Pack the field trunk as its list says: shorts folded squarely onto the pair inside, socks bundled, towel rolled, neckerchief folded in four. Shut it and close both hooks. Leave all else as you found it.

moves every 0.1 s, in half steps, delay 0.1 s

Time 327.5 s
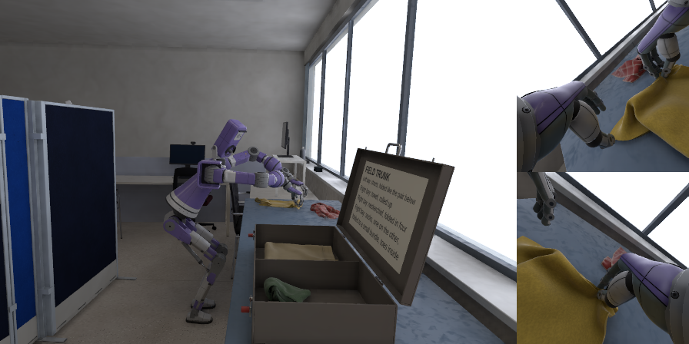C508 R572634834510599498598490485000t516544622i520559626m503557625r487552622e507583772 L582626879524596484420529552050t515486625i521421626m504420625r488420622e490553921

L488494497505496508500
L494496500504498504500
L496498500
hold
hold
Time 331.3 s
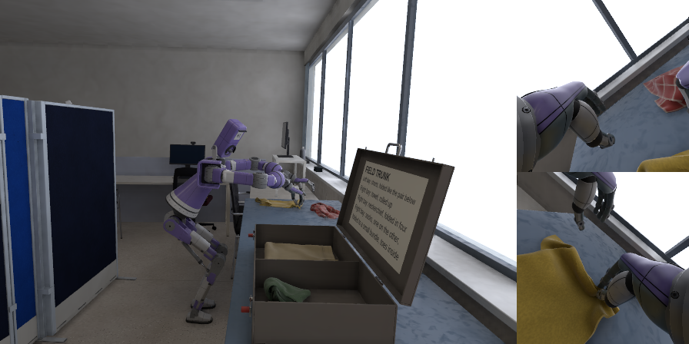C508 R572634834510599502597489520000t517545622i520560626m503556624r487552622e504583763 L596617867548588492414548517050t515486625i521421626m504420625r488420622e494575922

L470520524508496531500e498540504
L464522519506502532500e494540506
L461520515504506532500e494534506
L463514513502510528500e496524504
L465510510502512524500e494522504
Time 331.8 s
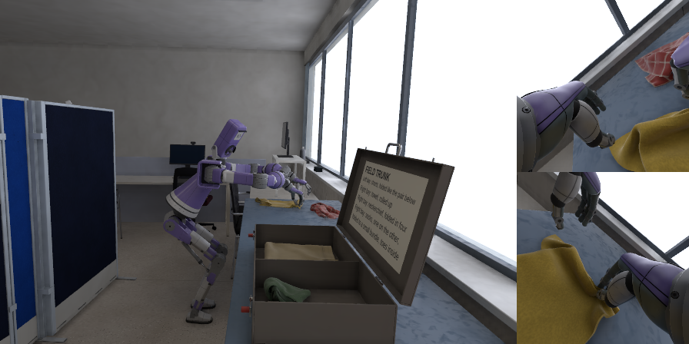C508 R572634834510599502597489520000t517545622i520560626m503556624r487552622e505583763 L587623873522598499404521517050t515486625i521421626m504420625r488420622e493586924

L471508506501512518500e496518502
L480506503499508512500e496514502
L490502503500504506500
hold
hold
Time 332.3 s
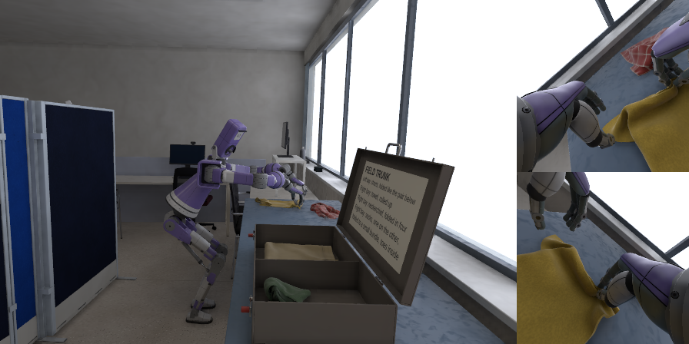C508 R572634834510599502597489520000t517545622i520560626m503556624r487552622e504583763 L579625875507600498403507525050t515486625i521421626m504420625r488420622e492590925

hold
L502504498500498502500t500496500i500504500m500504500r500504500
L502510498500496504500t500495500i500505500m500505500r500505500
L504516496502494506500i500505500r500505500
L504522496502492506500t500496499i500503499m500501500r500504500
L504524496502490506500t501486497i500509498m500504499r500502500
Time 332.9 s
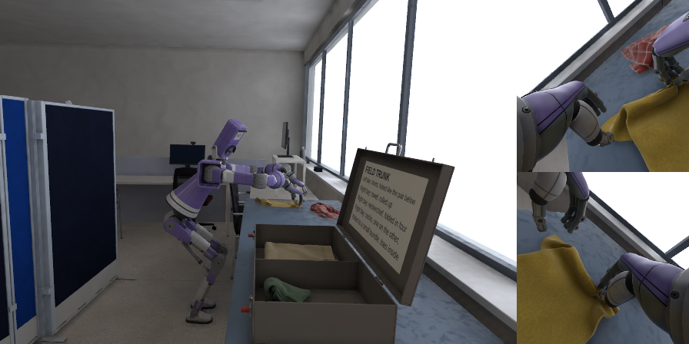C508 R572634834510599502597489520000t517545622i520560626m503556624r487552622e505583763 L580627875504600499403504522042t515482625i521425626m504425625r488424622e493590923

L502526498502490504500t500498500i500503500m500501500
L502524498502494504500t501490498i500506499m500503499
L500522498500496502500t500506501i500496501m500500501
L500516496t500505501
L500510498500498500500
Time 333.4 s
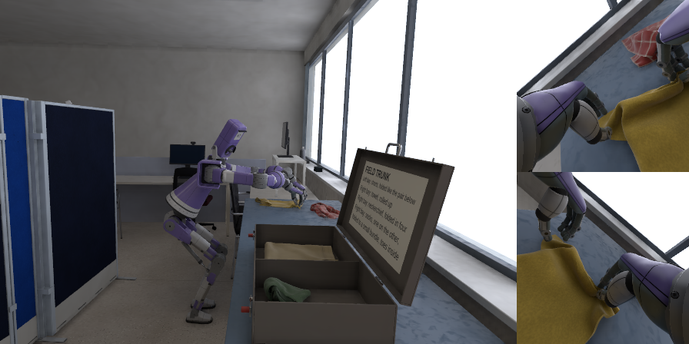C508 R572634834510599502597489520000t517545622i520560626m503556624r487552622e505583763 L580633874500600500401500516028t516472623i521432625m504428624r488426622e494592920

L500504500
hold
hold
hold
L500502500
L500504500
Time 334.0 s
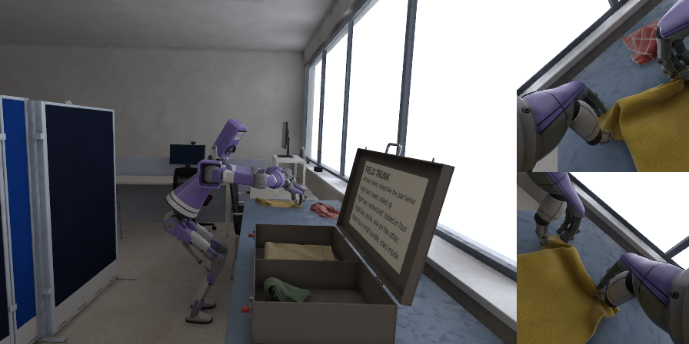C508 R572634834510599502597489520000t517545622i520560626m503556624r487552622e505583763 L580635874500600500401500515037t515479624i521427625m504427625r488426622e494593920

L500506500
L500508500
L500508500
L500508500
L500508500
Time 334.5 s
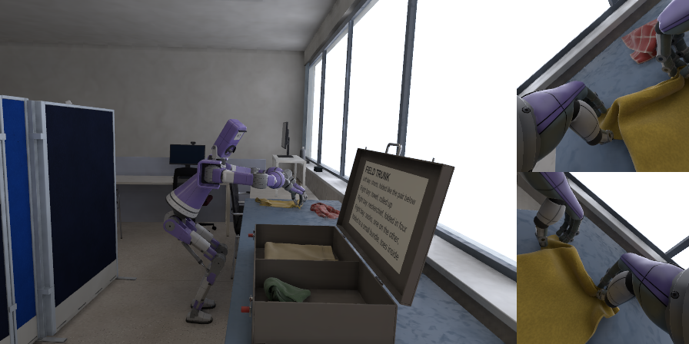C508 R572634834510599502597489520000t517545622i520560626m503556624r487552622e505583763 L580636874500600500401500515037t515479624i521427625m504427625r488426622e494593920

L500510500
hold
hold
Lt500495500i500502500m500501500r500505500
L500510500t501487498i500506499m500503499r500506500
Lt502480495i500511498m500506499r500506500
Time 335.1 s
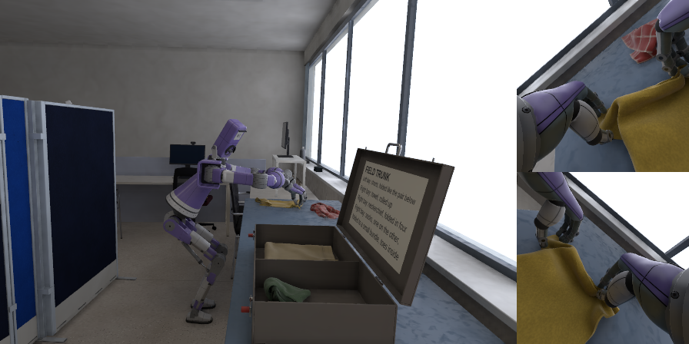C508 R572634834510599502597489520000t517545622i520560626m503556624r487552622e504583763 L580637874501600500401501515035t515478624i521428625m504428625r488429622e494594920

Lt502482495i500511498m500506499r500504500
Lt501486496i500509498m500506499r500504500
Lt500496499i500504499m500503500r500504500
Lt499502501i500501500r500504500
L498508500t499505502i500499501m500500501
